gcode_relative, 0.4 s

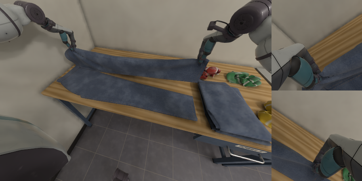R 813 -104 1035, 0 0 -100, 98 18 0, 0, tips 21 46 153, 25 65 155, 6 60 154. L 654 762 1000, 0 0 -100, -98 -18 0, 0, tips 21 -44 153, 28 -61 154, 7 -59 154. Base. Head 25 50. Camera 225 33 1318, 58 27 -77, 42 -91 0

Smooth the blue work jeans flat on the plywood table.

G4 P0
